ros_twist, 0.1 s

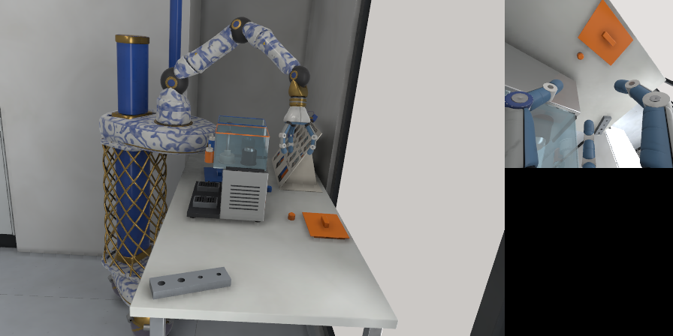R 623 -45 982, 14 -20 -97, 59 -77 24, 86, tips 0 -51 147, 44 26 147, -44 26 147. Base. Camera 1074 -1298 1349, -41 85 -32, 88 46 9

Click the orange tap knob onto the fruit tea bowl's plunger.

twist: {linear: {x: 0.042, y: 0.022, z: -0.272}, angular: {x: -0.01, y: 0.01, z: -0.80}}
gripper: {position: 0.087}
thumb: {thumb_x: 0.000, thumb_y: 0.000, thumb_z: 0.000}
index: {index_x: 0.000, index_y: 0.000, index_z: 0.000}
middle: {middle_x: 0.000, middle_y: 0.000, middle_z: 0.000}
cmd_vel: {linear: {x: 0.000, y: 0.000}, angular: {z: 0.00}}
